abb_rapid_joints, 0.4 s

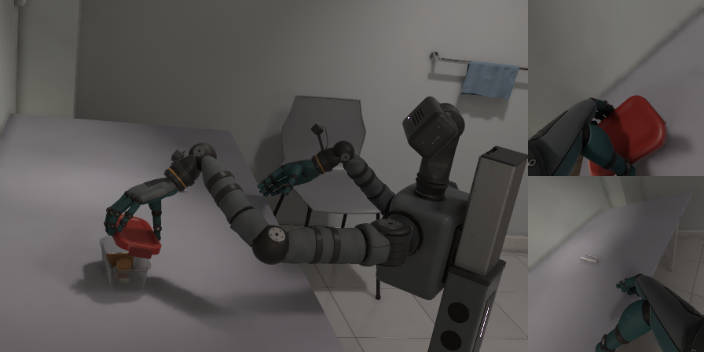R joints 50 37 -27 115 -125 82 -86, 510 -73 824, 16 81 -57, 90 -36 -26, 96, tips 15 -12 123, 21 106 124, 4 106 125, -13 107 122, -28 104 102. L joints 86 55 -56 73 29 -99 50, 530 484 856, 0 25 -97, -57 -80 -20, 93, tips 14 9 124, 21 -98 125, 4 -99 125, -12 -100 122, -27 -91 108. Torso joints 471. Camera -399 1561 1535, 47 -81 -34, -83 -54 15
T_ROB_R: MoveAbsJ [50.4,37.1,-27.1,114.5,-125.3,81.9,-85.6], vmax, fine, tool0;
T_ROB_R: g_MoveTo 96.0;
T_ROB_R: Set_thumb [14.9,-12.0,123.1];
T_ROB_R: Set_index [21.1,105.6,124.2];
T_ROB_R: Set_middle [3.9,106.3,125.3];
T_ROB_R: Set_ring [-12.5,106.7,121.6];
T_ROB_R: Set_little [-28.2,104.3,102.2];
T_ROB_L: MoveAbsJ [86.0,54.8,-56.3,72.7,28.8,-99.2,49.9], vmax, fine, tool0;
T_ROB_L: g_MoveTo 93.2;
T_ROB_L: Set_thumb [14.4,9.4,123.7];
T_ROB_L: Set_index [21.1,-98.5,124.6];
T_ROB_L: Set_middle [4.4,-99.2,125.0];
T_ROB_L: Set_ring [-11.9,-99.8,122.0];
T_ROB_L: Set_little [-27.2,-91.3,108.4];
Set_torso [471.5];

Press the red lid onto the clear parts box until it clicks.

T_ROB_L: MoveAbsJ [82.8,55.3,-56.3,73.4,29.1,-97.7,51.7], vmax, fine, tool0;
T_ROB_L: g_MoveTo 78.2;
T_ROB_L: Set_thumb [14.4,-32.6,125.8];
T_ROB_L: Set_index [20.9,-74.2,125.9];
T_ROB_L: Set_middle [4.7,-84.8,124.9];
T_ROB_L: Set_ring [-12.4,-94.6,122.5];
T_ROB_L: Set_little [-27.1,-91.3,108.9];
